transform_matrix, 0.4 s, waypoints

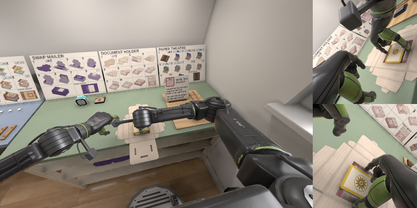R 449 0 818, 0 0 -100, 100 0 0, 52, tips 15 1 124, 15 92 126, 6 44 73, -10 41 64, -22 40 57. L 438 134 876, 38 -15 -91, -65 65 -38, 40, tips 15 -9 124, 15 -85 125, 6 -44 74, -10 -40 66, -21 -39 60. Base. Head -12 44. Camera 102 -16 1315, 70 -15 -70, -21 -98 0
right matrix: 0.003 1.000 0.002 0.449 1.000 -0.003 0.004 0.000 0.004 0.002 -1.000 0.818; gripper: 0.052; thumb: 0.015 0.001 0.124; index: 0.015 0.092 0.126; middle: 0.006 0.044 0.073; ring: -0.010 0.041 0.064; little: -0.022 0.040 0.057
left matrix: -0.653 -0.654 0.381 0.438 -0.742 0.654 -0.149 0.134 -0.152 -0.380 -0.912 0.876; gripper: 0.040; thumb: 0.015 -0.009 0.124; index: 0.015 -0.085 0.125; middle: 0.006 -0.044 0.074; ring: -0.010 -0.040 0.066; little: -0.021 -0.039 0.060
base: 0.000 0.000 0.000
head: -0.211 0.769

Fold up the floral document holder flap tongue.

right matrix: -0.037 0.999 0.017 0.448 0.999 0.037 0.000 -0.007 -0.001 0.017 -1.000 0.835; gripper: 0.044; thumb: 0.015 0.007 0.124; index: 0.015 0.088 0.126; middle: 0.006 0.044 0.074; ring: -0.010 0.040 0.066; little: -0.021 0.039 0.060
left matrix: -0.653 -0.654 0.381 0.438 -0.742 0.653 -0.150 0.133 -0.151 -0.381 -0.912 0.877; thumb: 0.015 -0.010 0.124; index: 0.015 -0.086 0.125; ring: -0.010 -0.041 0.066; little: -0.022 -0.039 0.059
